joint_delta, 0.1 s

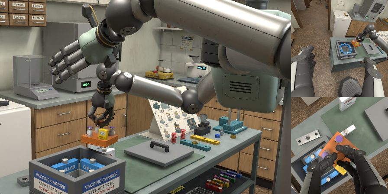R joints 38 3 -37 83 15 -109 147, 647 -100 267, 24 -24 -94, -66 -75 2, 14, tips 0 -13 144, 23 0 144, 0 19 148, -23 -1 143. L joints 91 130 -67 142 -43 28 -166, 381 381 567, 73 -45 -52, -44 -89 14, 126, tips 0 76 145, 23 -74 147, 0 -74 147, -23 -74 147. Torso joints 918. Base. Camera -145 1106 678, 43 -88 -20, -89 -45 5

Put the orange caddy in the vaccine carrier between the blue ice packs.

R537449524407466565433486t500511494i500500500m500483494r500500500 L501501500501500501500500 B500500500
